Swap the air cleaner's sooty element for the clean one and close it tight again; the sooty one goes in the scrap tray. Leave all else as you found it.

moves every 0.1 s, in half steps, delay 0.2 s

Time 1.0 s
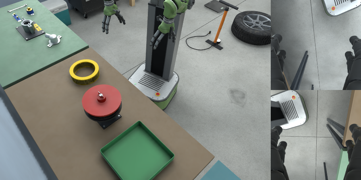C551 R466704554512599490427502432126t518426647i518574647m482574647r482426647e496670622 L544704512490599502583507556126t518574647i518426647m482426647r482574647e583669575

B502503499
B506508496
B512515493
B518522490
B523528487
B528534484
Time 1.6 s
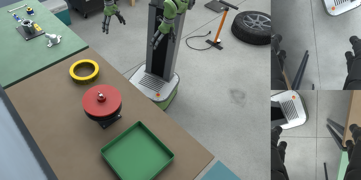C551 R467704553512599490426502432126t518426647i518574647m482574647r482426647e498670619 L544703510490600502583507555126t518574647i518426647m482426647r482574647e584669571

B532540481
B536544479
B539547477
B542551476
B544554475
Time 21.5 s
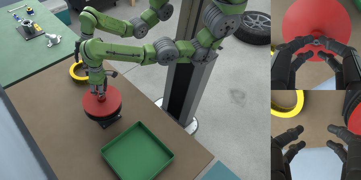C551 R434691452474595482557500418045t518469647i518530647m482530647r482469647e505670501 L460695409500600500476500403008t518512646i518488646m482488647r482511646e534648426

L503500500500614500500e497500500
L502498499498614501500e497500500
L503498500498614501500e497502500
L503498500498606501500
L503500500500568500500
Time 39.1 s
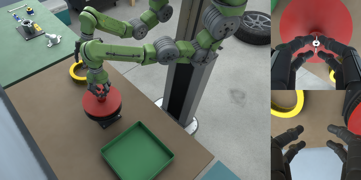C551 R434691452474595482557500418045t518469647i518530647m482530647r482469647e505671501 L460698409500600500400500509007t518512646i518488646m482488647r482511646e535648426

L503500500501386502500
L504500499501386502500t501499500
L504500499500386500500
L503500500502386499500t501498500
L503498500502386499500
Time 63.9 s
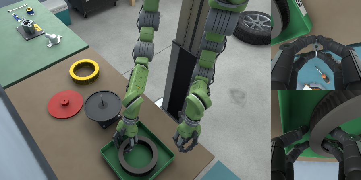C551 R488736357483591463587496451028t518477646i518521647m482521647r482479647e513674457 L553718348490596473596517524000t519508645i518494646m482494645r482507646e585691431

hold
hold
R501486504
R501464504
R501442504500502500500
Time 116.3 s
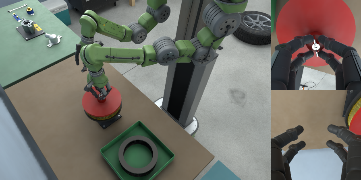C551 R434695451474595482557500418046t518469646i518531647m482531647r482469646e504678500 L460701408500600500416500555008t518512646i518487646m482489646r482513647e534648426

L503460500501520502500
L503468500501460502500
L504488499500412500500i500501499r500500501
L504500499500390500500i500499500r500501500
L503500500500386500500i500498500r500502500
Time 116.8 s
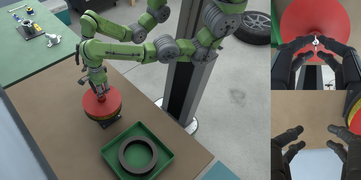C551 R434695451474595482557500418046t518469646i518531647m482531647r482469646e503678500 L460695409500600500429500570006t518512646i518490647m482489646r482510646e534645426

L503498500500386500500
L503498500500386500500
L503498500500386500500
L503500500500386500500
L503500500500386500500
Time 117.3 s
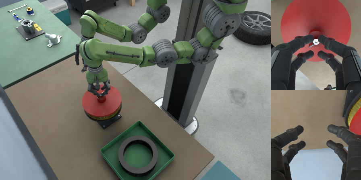C551 R434695451474595482557500418046t518469646i518531647m482531647r482469646e503678500 L460695408500600500403500475007t518512646i518488647m482489646r482512646e533651426

L503500500500386500500e493508497
L503498500500386500500
L504498499500388500500e495502496
L503498500500388500500e498498497
L502498499500386500500e499496498
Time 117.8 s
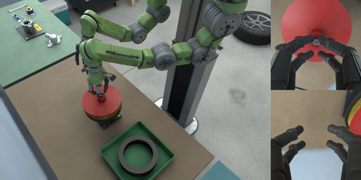C551 R434695451474595482557500418046t518469646i518531647m482531647r482469646e503678500 L460695409500600500472500404008t518512646i518488647m482489646r482512646e532655426

L503498500500386500500e498500497
L504498499500394500500e499500498
L503498500500432500500
L503500500500472500500
hold
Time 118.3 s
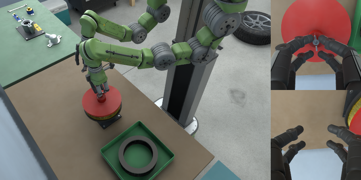C551 R434695451474595482557500418046t518469646i518531647m482531647r482469646e504677500 L460695408500600500563499423008t518512646i518488647m482489646r482512646e532655425

hold
L504520499
L504538499501510502500
L503530500501546502500
L502508499500588500500
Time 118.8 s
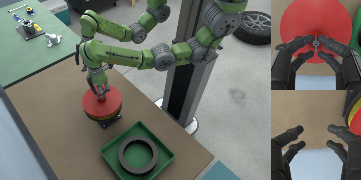C551 R434695451474595482557500418046t518469646i518531647m482531647r482469646e504677500 L460698409501600500567499426008t518512646i518488647m482489646r482512646e532656425

L503498500500610500500
L503498500500614500500r500499500
L503500500500614500500
L503498500500614500500r500498500
L503498500501614502500i500502499
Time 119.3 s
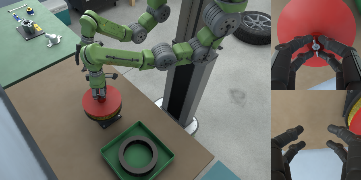C551 R434695451474595482557500418046t518469646i518531647m482531647r482469646e504677500 L460701408501600500491500400009t518512646i518487647m482489646r482514647e533656426

L503498500501614502500r500497499
L503498500500614500500r500497499
L503498500500614500500i500503499r500497499
L503498500500614500500
L503498500501612502500i500503500r500497499e503494500
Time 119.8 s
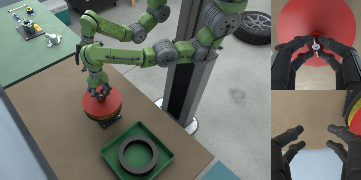C551 R434695451474595482557500418046t518469646i518531647m482531647r482469646e504677500 L460701408501600500410501457009t518512646i518487647m482489646r482513647e534651426

L503498500501612502500r500497499
L503498500500614500500r500497499e500500500
L503498500498614501500e498502501
L503496500500606500500e500500500
L503478500500570500500i500502499
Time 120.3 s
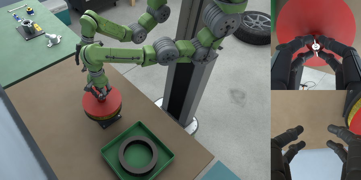C551 R434695451474595482557500418046t518469646i518531647m482531647r482469646e503678500 L460701408500600500416500555008t518512646i518488647m482489646r482512647e534648426

L503462500500520500500
L503466500501458502500r500497499
L504486499500412500500i500501499r500499500
L504498499500390500500i500499500r500501500
L503500500500386500500
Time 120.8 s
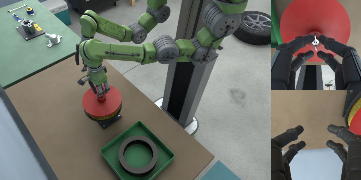C551 R434695452474595482557500418046t518469646i518531647m482531647r482469646e503678500 L460695409500600500428500570006t518512646i518489646m482489646r482510646e534646426

L503500500500388500500
L503500500500388500500
L503500500500386500500
L503498500500386500500e494512499
L503498500500386500500
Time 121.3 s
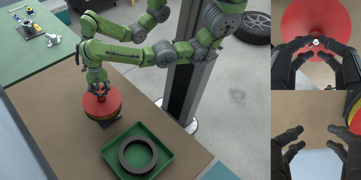C551 R434695451474595482557500418046t518469646i518531647m482531647r482469646e503678500 L460695408500600500403500475007t518512646i518489646m482489646r482511646e533652426

L503498500500386500500e496506501
L503500500500386500500
L503498500500386500500e496504498
L504498499500388500500e498500497
L504498499500388500500e498498497
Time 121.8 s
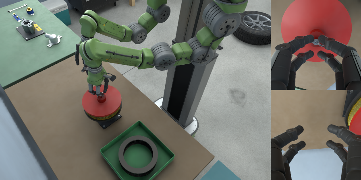C551 R434695451474595482557500418046t518469646i518531647m482531647r482469646e503678500 L460696408500600500472500404007t518512646i518489646m482489646r482511646e532655425

L503500500500386500500e499500498
L503498500500394500500e498498497
L503498500500432500500
L503498500500474500500
hold
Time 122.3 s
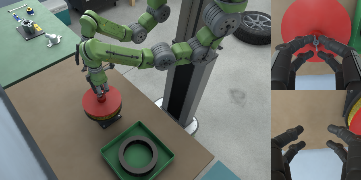C551 R434695451474595482557500418046t518469646i518531647m482531647r482469646e504677500 L460695408500600500563500423007t518512646i518489646m482489646r482511646e532655425

L503500500500500500500
hold
L504498499
hold
hold
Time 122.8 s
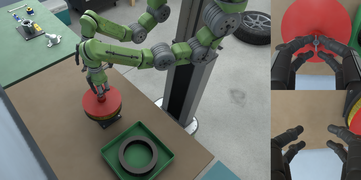C551 R434695451474595482557500418046t518469646i518531647m482531647r482469646e504677500 L460695409500600500567500426007t518512646i518489646m482489646r482511646e532655425

L503520500
L503538500
L503530500
L503510500
hold
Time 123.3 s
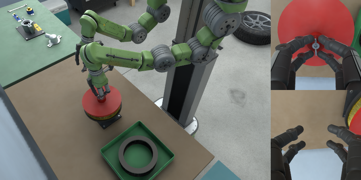C551 R434695451474595482557500418046t518469646i518531647m482531647r482469646e504677500 L460700408501600500567499426007t518512646i518489646m482489646r482511646e532658425

hold
hold
hold
Lt500495500i500504500m500504500r500496500
hold
Lt500495500i500504500m500504500
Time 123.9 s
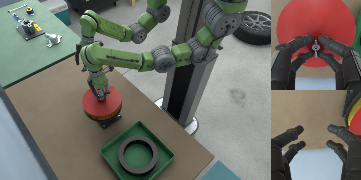C551 R434695451474595482557500418046t518469646i518531647m482531647r482469646e504677500 L460701409500600500567500426007t518512646i518489646m482489646r482511646e532659426

Lt500501500i500499500m500505500r500501500
L503498500t500496498i500507497m500505498r500494498
Lt500486493i500521490m500519490r500480490
Lt500477487i500532481m500529481r500468481
Lt500475485i500534478m500532478r500465477
Re499502498 L503496500501522502500e502490499
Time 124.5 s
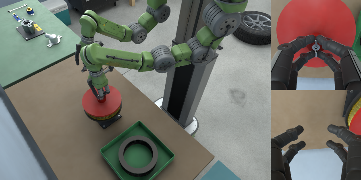C551 R434695451474595482557500418046t518469646i518531647m482531647r482469646e504677500 L460701409501600500567500426000t518507646i518492646m482494646r482508646e532659425

L503496500501562502500t500477486i500534478r500467478
L503496500498590501500
L503496500498600501500
L503496500500602500500
L503496500500602500500
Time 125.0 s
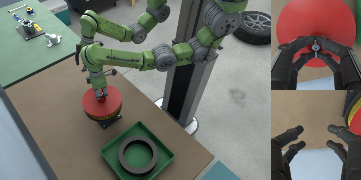C551 R434695451474595482557500418046t518469646i518531647m482531647r482469646e503678500 L460701408500600500527500404000t518506646i518492646m482494646r482508646e533657426

L501496502500602500500
L501496502500602500500
L501496502501602502500
L502496503501602502500
L504496502500602500500
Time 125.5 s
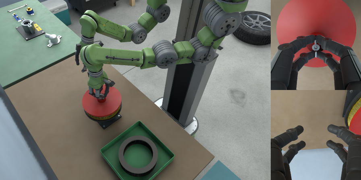C551 R434695451474595482557500418046t518469646i518531647m482531647r482469646e503678500 L460701408501600500440500420000t519506646i518492646m482494645r482508646e534652426

L502496503500602500500
L502496503500604500500e500494500
L504496502501604502500
L504496502501600502500e499500498
L504496502500594500500
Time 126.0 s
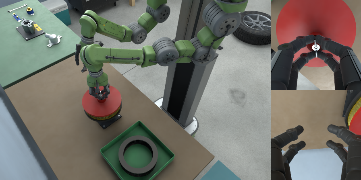C551 R434695451474595482557500418046t518469646i518531647m482531647r482469646e503678500 L460701408501600500400501500000t519505645i518491646m482495645r482509646e534649426

L504496502500584500500t500479487m500528480r500464477
Re498498497 L504496502500572500500e497502500
L504496502501560502500
L504496502500548500500t499481488i500537476m500527481
L504496502500534500500
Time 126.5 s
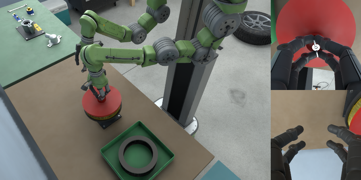C551 R434695451474595482557500418046t518469646i518531647m482531647r482469646e503678500 L460701408500600499425500566000t519503645i518489647m482497645r482511646e535648426

hold
Lm500525483r500462476
Lt500483489
hold
Lt500491495i500522490m500513492r500478490
Lt499500500i500501500m500501500r500499500
Lt500501500i500499500m500499500r500501500
Lt500502500i500499500m500499500r500501500
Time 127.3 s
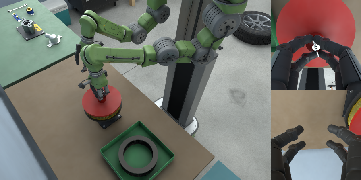C551 R434695451474595482557500418046t518469646i518531647m482531647r482469646e503678500 L460701408500600499438500578000t519502645i518487647m482498644r482513647e535648426

Lt500502499i500500499m500498499r500501499
Lt500503499i500499499m500498499r500501499
Lt500511501i500494499m500489501r500507499
Lt500514502i500491499m500486502r500509499
Li500494499r500506500
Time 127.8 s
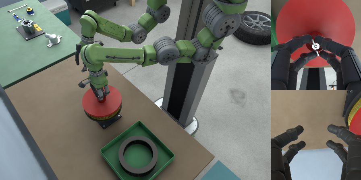C551 R434695452474595482557500418046t518469646i518531647m482531647r482469646e503678500 L460701409500600500439500579006t518506644i518483647m482495644r482516647e535648426

Lt500506501i500499500m500493501r500501500
Li500503500r500497500
Lm500498500
L503488500t500501500
L503468500e493488497
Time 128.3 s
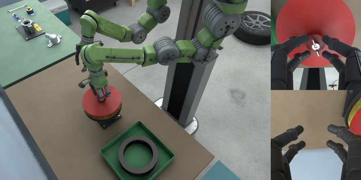C551 R434695451474595482557500418046t518469646i518531647m482531647r482469646e503678500 L460701408500600500439500579024t518519646i518479647m482481646r482521646e535648426

Re499498498 L508454494498498501500e498492497
L516452484498494504500e508494494
L530458466496488508500e524498493
L547464445492482510500e541504488
L560470429491480511500e551510486
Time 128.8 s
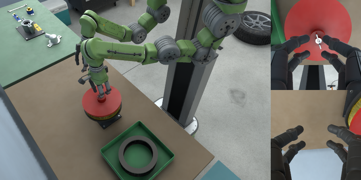C551 R434695452474595482557500418046t518469646i518531647m482531647r482469646e503678500 L461692406498600499437500578024t518520646i518480647m482480646r482520646e535646426

L564474421491480511500
L564480418492478513500
L564486418492478513500
L566494420492478513500
L566498420493478515500
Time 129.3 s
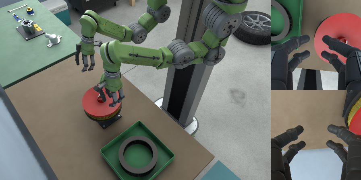C551 R434695451474595482557500418046t518469646i518531647m482531647r482469646e503678500 L476685386487599490424497565024t518520646i518480647m482480646r482520646e549649422

L565504422493480515500
L562512425493480515500
L551520440494482512500
L532526463496488508500
L516520481496492505500
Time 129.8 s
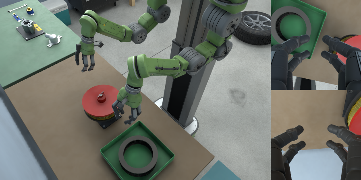C551 R434695451474595482557500418046t518469646i518531647m482531647r482469646e503678500 L492687366476595481414489550024t518520646i518480647m482480646r482520646e562657420

L505510494
L503502500
L502500503500500500500
hold
L503498500
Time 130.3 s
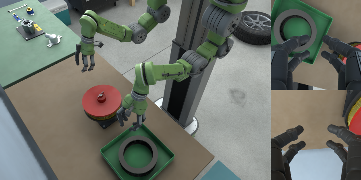C551 R434695451474595482557500418046t518469646i518531647m482531647r482469646e503678500 L495690361475594478412487546024t518520646i518480647m482480646r482520646e566661420

hold
hold
hold
hold
L501498502
hold
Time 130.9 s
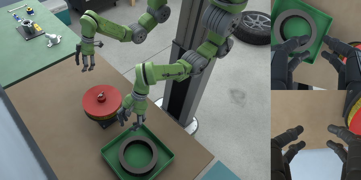C551 R434695451474595482557500418046t518469646i518531647m482531647r482469646e503678500 L495690361474594478412487546024t518520646i518480647m482480646r482520646e566661420

hold
hold
hold
hold
hold
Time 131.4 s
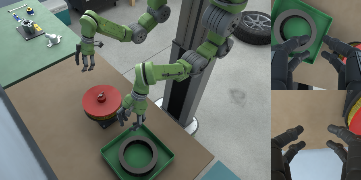C551 R434695451474595482557500418046t518469646i518531647m482531647r482469646e503678500 L495690361474594478412487546024t518520646i518480647m482480646r482520646e566661420

done
